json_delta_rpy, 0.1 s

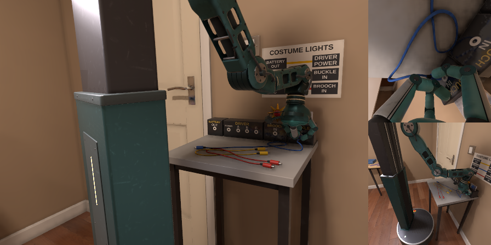R 556 46 23, 39 15 -91, 85 31 42, 23, tips 0 29 105, 12 7 133, -15 8 137. Base. Camera -265 -487 273, 52 84 -18, 84 -54 -5

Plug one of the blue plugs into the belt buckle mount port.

{"arm": {"position": {"x": 2.2, "y": 0.4, "z": -0.5}, "grip": 0.06}}
